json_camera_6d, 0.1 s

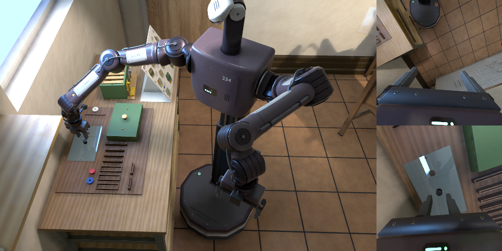R -561 55 1673, 1 60 80, 96 23 -18, 35. L 146 230 925, 1 63 77, 85 41 -34, 110. Base. Camera 2266, -1 -63 -77
{"right": {"position": [-0.561, 0.055, 1.673], "rotation": [0.289, -0.769, 0.570, 0.957, 0.227, -0.180], "gripper": 0.035}, "left": {"position": [0.146, 0.230, 0.925], "rotation": [0.531, -0.659, 0.533, 0.848, 0.407, -0.341], "gripper": 0.110}, "base": [0.000, 0.000, 0.000]}

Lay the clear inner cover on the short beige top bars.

{"right": {"position": [-0.561, 0.068, 1.689], "rotation": [0.288, -0.770, 0.570, 0.958, 0.225, -0.179], "gripper": 0.035}, "left": {"position": [0.146, 0.230, 0.925], "rotation": [0.531, -0.659, 0.532, 0.848, 0.407, -0.341], "gripper": 0.110}, "base": [0.000, 0.000, 0.000]}
